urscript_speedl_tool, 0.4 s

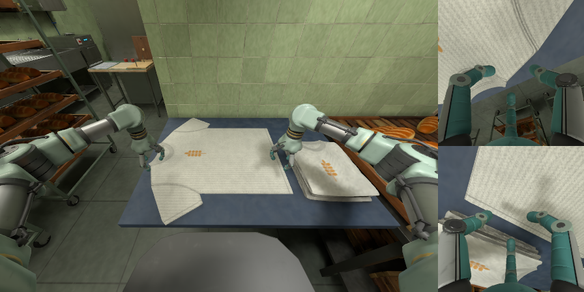R 295 506 454, 0 100 0, 0 0 100, 66, tips 0 -44 147, 34 20 147, -34 20 147. L -311 507 451, 0 100 0, 1 0 -100, 66, tips 0 44 147, 34 -20 147, -34 -20 147. Base. Head 0 42. Camera 595, 0 67 74, 100 0 0

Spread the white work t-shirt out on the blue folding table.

speedl(in_tool([0.003, 0.004, 0.043, 0.00, 0.00, 0.00]), a=5) # right
rq_move(165) # right
set_thumb([0.000, 0.020, 0.001]) # right
set_index([0.008, 0.004, 0.000]) # right
set_middle([-0.006, 0.003, 0.000]) # right
speedl(in_tool([0.000, -0.006, 0.043, 0.00, 0.00, 0.00]), a=5) # left
rq_move(167) # left
set_thumb([0.000, -0.017, -0.001]) # left
set_index([0.009, -0.005, 0.000]) # left
set_middle([-0.008, -0.005, 0.000]) # left
set_base([0.000, 0.000, 0.000])
set_head([0.00, 0.00])
